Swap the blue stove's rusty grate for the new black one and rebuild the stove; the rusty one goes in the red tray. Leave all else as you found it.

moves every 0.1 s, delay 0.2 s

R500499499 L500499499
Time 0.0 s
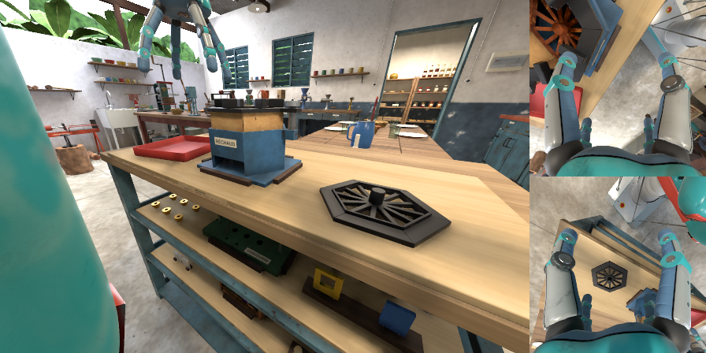C524 R536478263500600500432500573126t500427623i572500623m500572623r428500623e593438219 L467485339500600501569500427126t500573623i573500623m500427623r427500623e397448327 E546523

hold
Re501499500 Le499500501
R499499500e501497501 L499500500e499499502
R499500500e501495501 Le498496502
Re502493501 Le498493502
Re502492501 Le498491501
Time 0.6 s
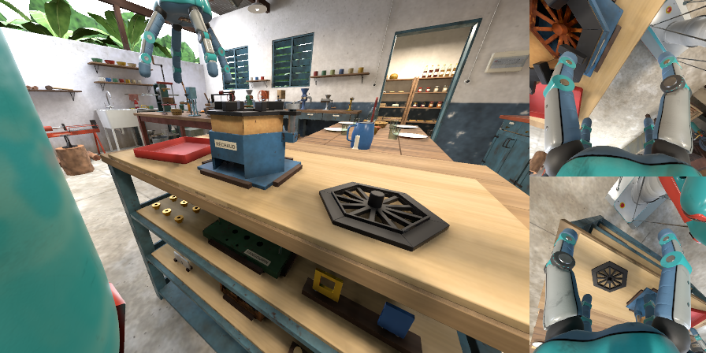C524 R536480263500600500432500573126t500427623i572500623m500572623r428500623e593440220 L467487339500600500569500427126t500573623i573500623m500427623r427500623e397449328 E546523

Re502492501 L500499499e498490501
Re502492501 Le498489501
Re502491501 Le498488501
R499499499e502491501 L499499499e498487501
Re502491501 Le498486500
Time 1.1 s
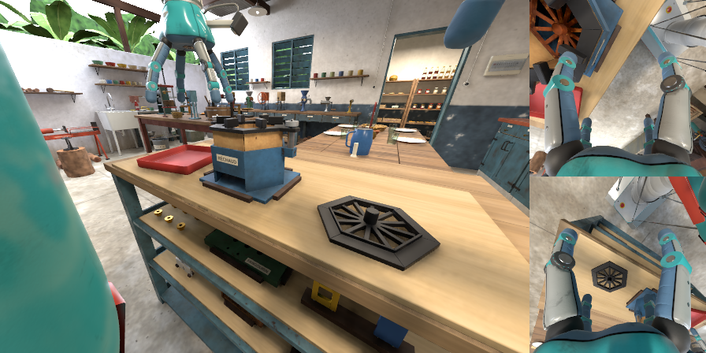C524 R537490263500600500432500573126t500427623i572500623m500572623r428500623e594445220 L467496339500600500569500428126t500573623i573500623m500427623r427500623e396454328 E546523

Re502491501 Le498486500
Re502492501 L500499499e499487501
R500498499e501494501 L500498499e499489501
Re501496501 Le499493501
R499498500
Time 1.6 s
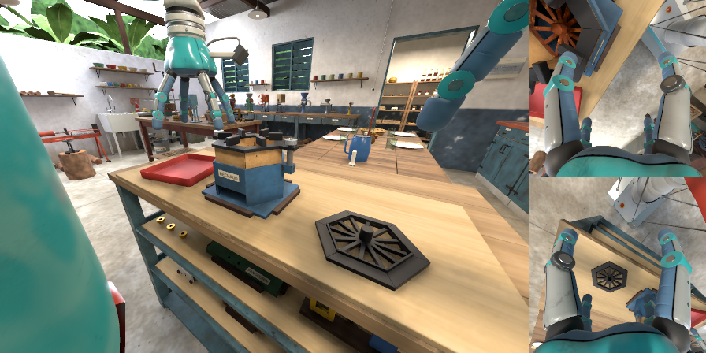C524 R537500263500600500432500573126t500427623i572500623m500572623r428500623e595450221 L467507339500600500569500428126t500573623i573500623m500427623r427500623e395456329 E546523

R499498500
hold
hold
hold
hold
B497500500
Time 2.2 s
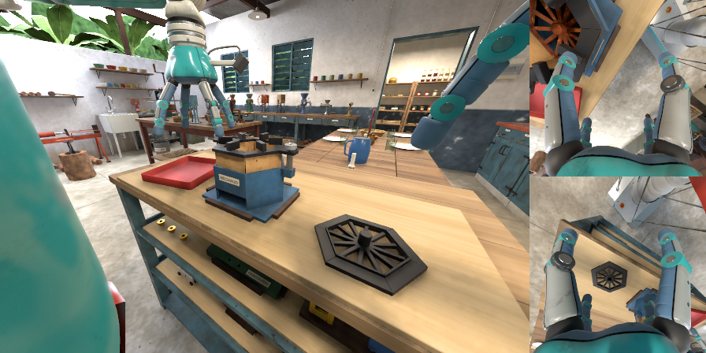C524 R537502263500600500432500573126t500427623i572500623m500572623r428500623e596451221 L467509339500600501569500428126t500573623i573500623m500427623r427500623e395457329 E546523

B487500500
B473500500
B461500500
L496497496 B451500499
B444500499
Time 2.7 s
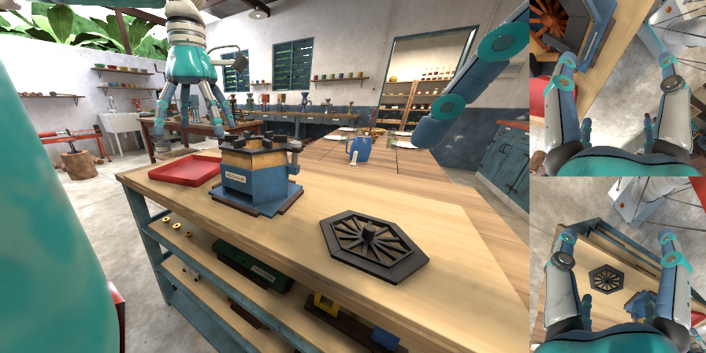C524 R536502263499600499432500573126t500427623i572500623m500572623r428500623e597451222 L467509339500600500569500428126t500573623i573500623m500427623r427500623e396456330 E546523

B441500499
B442500499
B447500498
B455500498
B467500498
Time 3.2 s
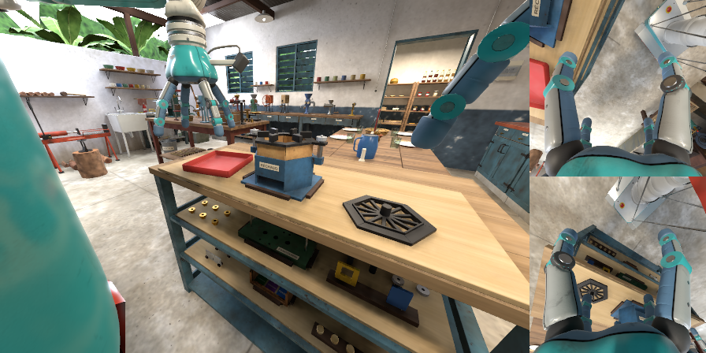C524 R537502263500600500432500573126t500427623i572500623m500572623r428500623e598451223 L467509339500600501569500428126t500573623i573500623m500427623r427500623e398456331 E546523

B481500498
B493500500
B499500506
B500500515
B500500527
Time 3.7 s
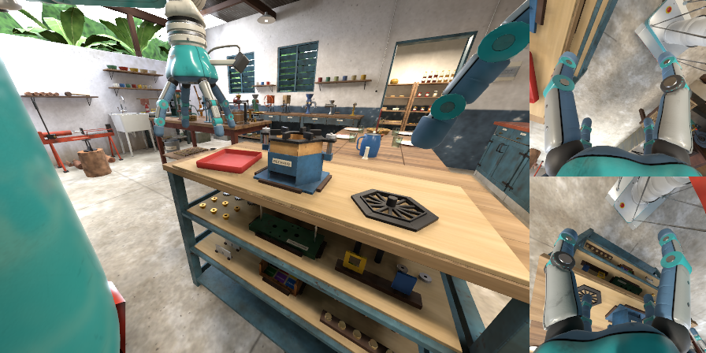C524 R537502263500600500432500573126t500427623i572500623m500572623r428500623e596451221 L467509339500600501569500428126t500573623i573500623m500427623r427500623e395456329 E546523

B501501536
L498499499 B501502543
R500500502 B501503550
L499499500 B501504557
B501505561
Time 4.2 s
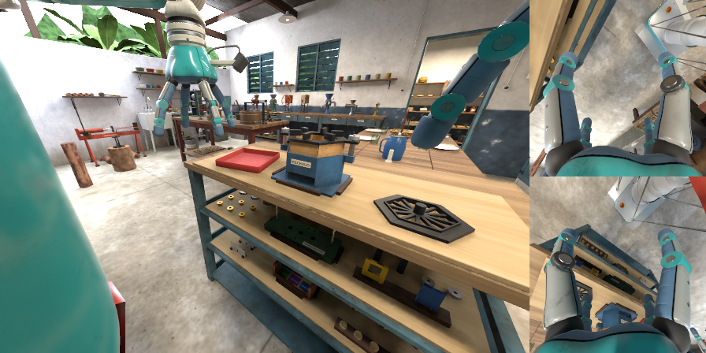C524 R536502263500600500432500573126t500427623i572500623m500572623r428500623e596451219 L467509339500600501569500428126t500573623i573500623m500427623r427500623e397456331 E546523

B500508564
B500509569
B500511574
L499499500 B500513576
R500499500 B500516577
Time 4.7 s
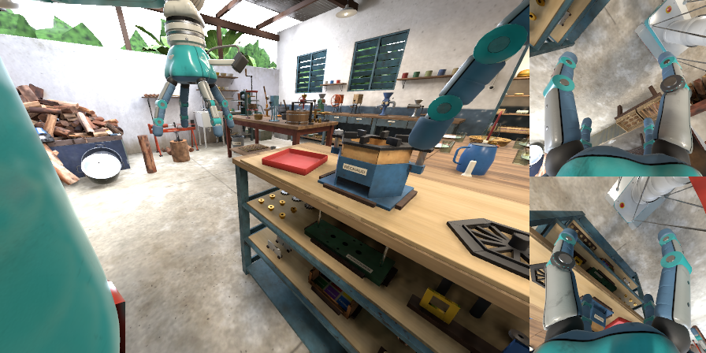C524 R536502263500600500432500573126t500427623i572500623m500572623r428500623e595451218 L467509339500600501569500428126t500573623i573500623m500427623r427500623e398456331 E546523

B501518578
B502521578
B502523576
R500499500 B503525574
B504528575
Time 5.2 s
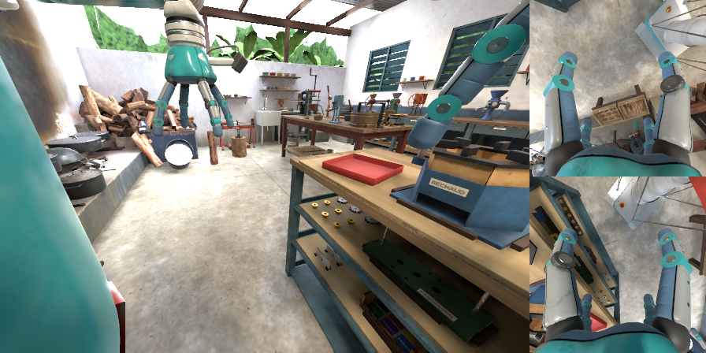C524 R536502263500600500432500573126t500427623i572500623m500572623r428500623e596451218 L467509339500600501569500428126t500573623i573500623m500427623r427500623e398456331 E546523

B505529570
B505531558
B504533550
B504535547
B504536542
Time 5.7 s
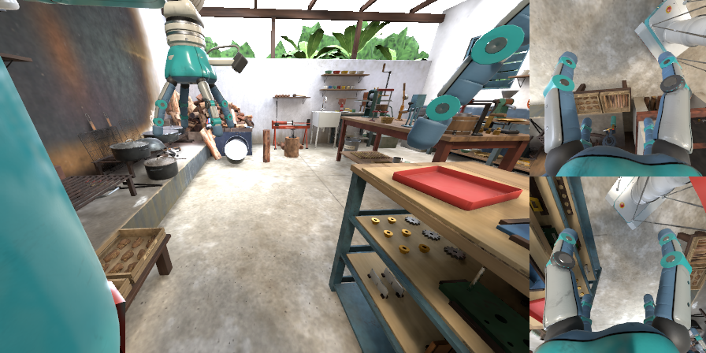C524 R536502263500600500432500573126t500427623i572500623m500572623r428500623e595451219 L467509339500600501569500428126t500573623i573500623m500427623r427500623e397456331 E546523

L500499501 B503538533
B502539522
B501540520
B501541517
B501542511
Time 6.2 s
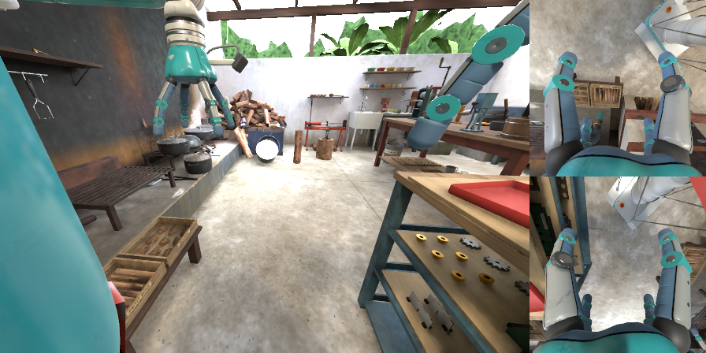C524 R536502263500600500432500573126t500427623i572500623m500572623r428500623e595451220 L467509339500600501569500428126t500573623i573500623m500427623r427500623e396456329 E546523

L500499500
B507543497
B520543497
B533543486
B543541479
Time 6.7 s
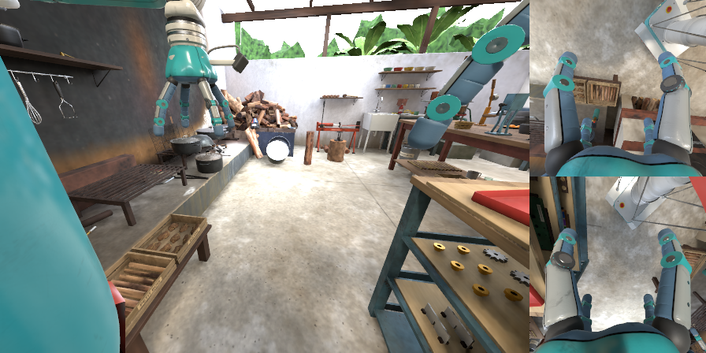C524 R536502263500600500432500573126t500427623i572500623m500572623r428500623e595451221 L467508339501600501569500428126t500573623i573500623m500427623r427500623e396456329 E546523

B552540478
R501498499 B558539477
R499498499 B560538477
B560537476
B557536476
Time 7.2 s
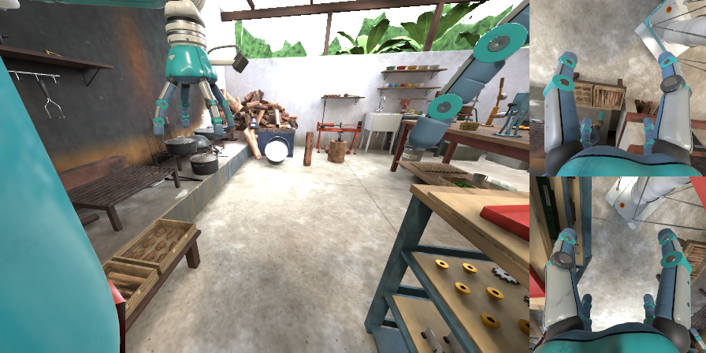C524 R536502263500600500432500573126t500427623i572500623m500572623r428500623e593451219 L467509339500600501569500428126t500573623i573500623m500427623r427500623e393456327 E546523

L500498499 B550535475
B540534475
B528534475
B516534475
B506534472
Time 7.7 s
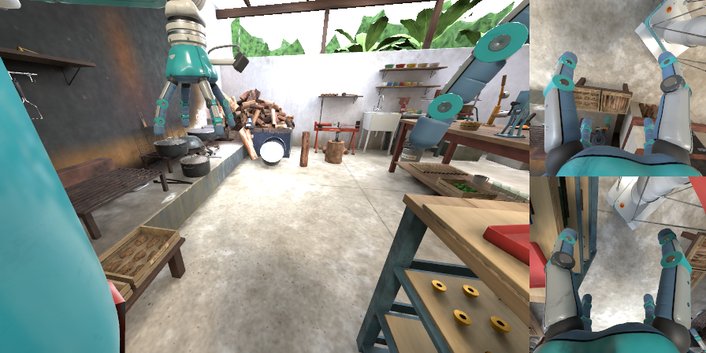C524 R536502263499600499432500573126t500427623i572500623m500572623r428500623e594451220 L467509339500600500569500428126t500573623i573500623m500427623r427500623e394456327 E546523

B503534466
B503532471
B505531465
L500500500 B507531448
R500499498 B509530434
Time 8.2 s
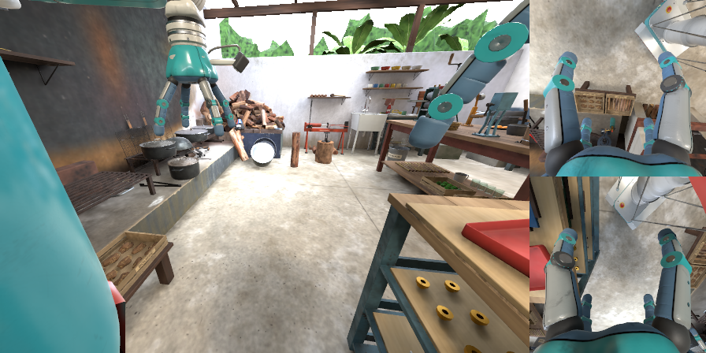C524 R536502263500600500432500573126t500427623i572500623m500572623r428500623e595451222 L467509339500600501569500428126t500573623i573500623m500427623r427500623e394456328 E546523

L501499499500501500500 B510528422
L502499501 B512527411
B513525403
R501499500 B514523398
B515521394
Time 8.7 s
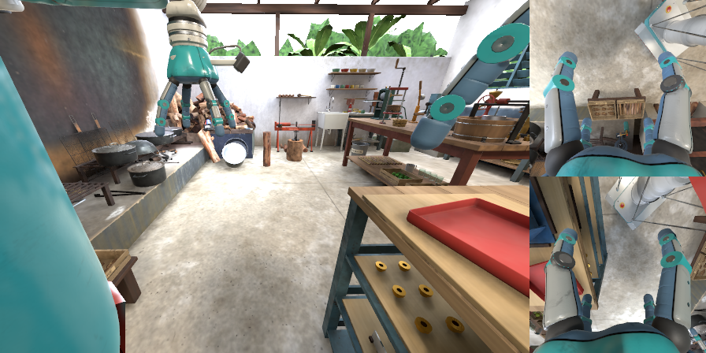C524 R536502263500600500432500573126t500427623i572500623m500572623r428500623e595451223 L468509339500600501568500427126t500573623i573500623m500427623r427500623e393457326 E546523

L501499499 B516518392
B517515390
B518513392
R500499499 B519510395
B519508401
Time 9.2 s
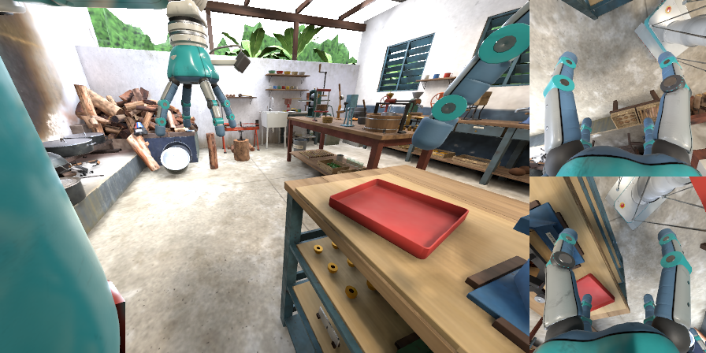C524 R537502263500600500432500573126t500427623i572500623m500572623r428500623e595451224 L468509339500600500568500427126t500573623i573500623m500427623r427500623e392457326 E546523

B518505406
B517503415
B517501427
B516499438
B513497446
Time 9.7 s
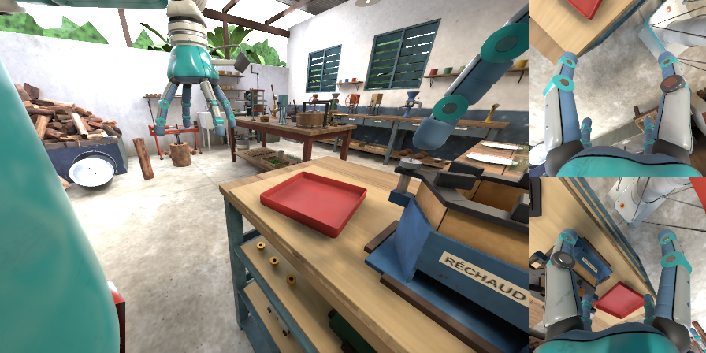C524 R537502263500600500432500573126t500427623i572500623m500572623r428500623e595451223 L468509339500600500568500427126t500573623i573500623m500427623r427500623e393457327 E546523

L499499499 B510496457
B508494471
R499498500 B506493484
L498498500 B503492494
R498498499 L497498499
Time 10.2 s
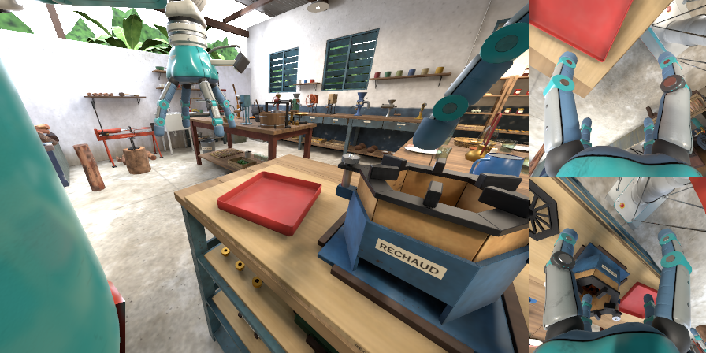C524 R537502263500600500432500573126t500427623i572500623m500572623r428500623e596451221 L468509339500600500568500427126t500573623i573500623m500427623r427500623e395457328 E546523

R497498498
L500499499500499500500
Le500504502
L500499500
hold
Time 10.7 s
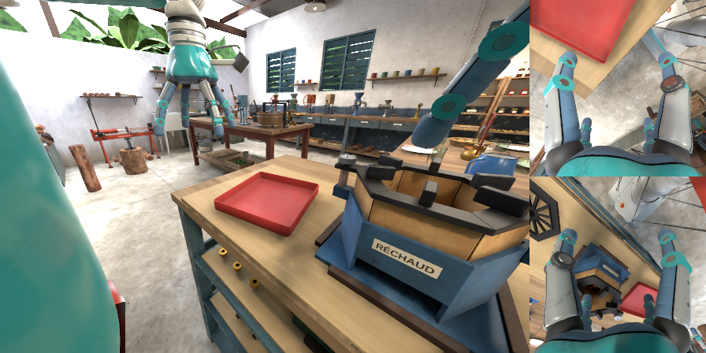C524 R537502263500600500432500573126t500427623i572500623m500572623r428500623e596451221 L468509339500600500569500428126t500573623i573500623m500427623r427500623e395456329 E546523

hold
hold
hold
B500500500 E495501
E474505
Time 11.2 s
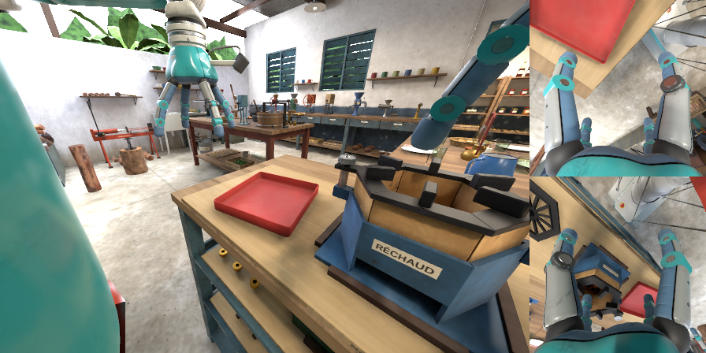C524 R537502263500600500432500573126t500427623i572500623m500572623r428500623e596451221 L467509339500600500569500428126t500573623i573500623m500427623r427500623e395457329 E546523

E442512
E409518
E387522
E383523
E397521
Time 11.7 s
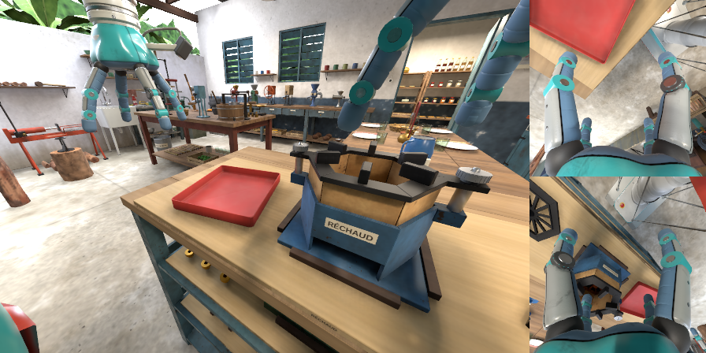C527 R526501272500600500415500553126t500427623i572500623m500572623r428500623e594450246 L439508327500600500585500448126t500573623i573500623m500427623r427500623e372455299 E532526

E428515
hold
hold
hold
hold
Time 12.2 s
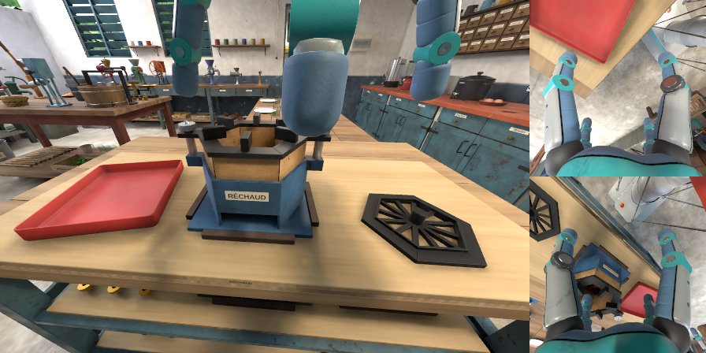C532 R504499280500600500401500512126t500427623i572500623m500572623r428500623e576447285 L402505293500600500599500489126t500573623i573500623m500427623r427500623e353453239 E506531

hold
hold
R500498500500502500500t500501500i499500500m500499500r501500500 L501498500500501500500t500499500i499500500m500501500r501500500
R502494504500513500500t500509500i491500500m500491500r509500500 L505493503500508500500t500491500i491500500m500509500r509500500
R504489509500524500500t500512500i488500500m500488500r512500500 L510488506500515500500t500488500i488500500m500512500r512500500
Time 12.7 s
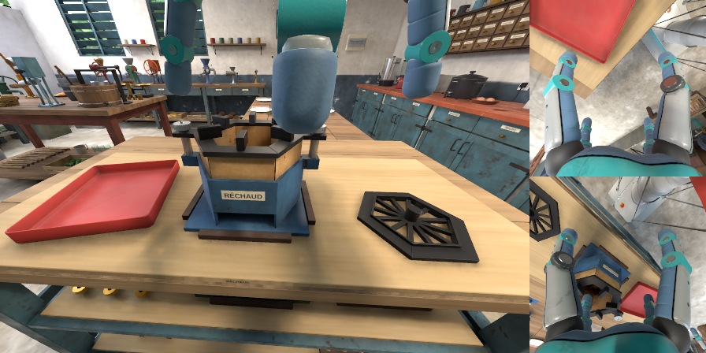C532 R503499280500600500401500511126t500427623i572500623m500572623r428500623e575447286 L401505292500600500600500490126t500573623i573500623m500427623r427500623e353453238 E506532

R506489514500532500500t500511500i489500500m500489500r511500500 L517487511500522500500t500489500i489500500m500511500r511500500
R508492518500537500500t500509499i490500499m500490499r510500499 L526489517500530500500t500491500i489500500m500511500r511500500e510534546
R509495521500539500500t500506500i489500500m500490500r510500500e505497498 L533491521500535500500t500494500i489500500m500511500r511500500e517519550
R509497522500540500500t500505500i489500500m500489500r511500500e508492496 L536493522500537500500t500495500i489500500m500511500r511500500e519501546
R510499521501540500500t500505500i488500500m500488500r512500500 L536494522501538500500t500495500i489500500m500511500r511500500e522493540
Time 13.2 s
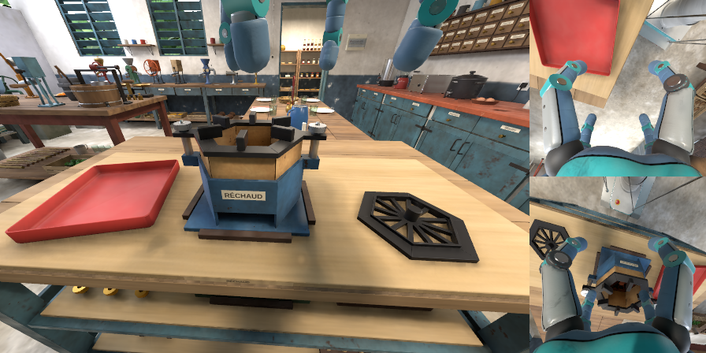C532 R506495287500600500420500560102t500442623i558500623m500558623r442500623e578444285 L411500298500600500588500452103t500558624i558500624m500442624r442500624e355465252 E506532

R509500521501540500500t500506500i489500500m500489500r511500500 L536496521501538500500t500494500i489500500m500511500r511500500e523488536
R509501522500540500500t500508500i489500500m500489500r511500500 L535498522500537500500t500493500i489500500m500511500r511500500e525493535
R510502522500539500500t500508500i488500500m500488500r512500500 L535499523500537499500t500492500i488500500m500512500r512500500e527497533
R509502522501539500500t500509500i488500500m500488500r512500500 L535500522500538499500t500491500i488500500m500512500r512500500e530499532
R508503521501540500500t500508500i488500500m500488500r512500500 L535501521500538500500t500491500i488500500m500512500r512500500e530496529
